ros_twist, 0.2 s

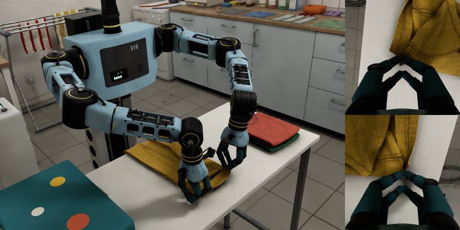R 561 -94 25, -2 3 -100, 100 4 -1, 0, tips 19 -6 130, 19 9 131, -19 5 131, -19 -4 132. L 548 80 42, -7 -18 -98, -96 -25 11, 0, tips 19 6 131, 19 -9 132, -19 -4 131, -19 4 131. Base. Camera 1103 -593 688, -69 56 -47, 65 76 -6

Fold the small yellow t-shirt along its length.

right_twist: {linear: {x: -0.018, y: 0.002, z: 0.065}, angular: {x: 0.18, y: -0.21, z: -0.03}}
right_gripper: {position: 0.000}
right_thumb: {thumb_x: 0.000, thumb_y: 0.000, thumb_z: 0.000}
right_index: {index_x: 0.000, index_y: 0.000, index_z: 0.000}
right_middle: {middle_x: 0.000, middle_y: 0.000, middle_z: 0.000}
right_ring: {ring_x: 0.000, ring_y: 0.000, ring_z: 0.000}
left_twist: {linear: {x: -0.001, y: 0.000, z: 0.047}, angular: {x: 0.00, y: -0.33, z: -0.23}}
left_gripper: {position: 0.000}
left_thumb: {thumb_x: 0.000, thumb_y: 0.000, thumb_z: 0.000}
left_index: {index_x: 0.000, index_y: 0.000, index_z: 0.000}
left_middle: {middle_x: 0.000, middle_y: 0.000, middle_z: 0.000}
left_ring: {ring_x: 0.000, ring_y: 0.000, ring_z: 0.000}
cmd_vel: {linear: {x: 0.000, y: 0.000}, angular: {z: 0.00}}
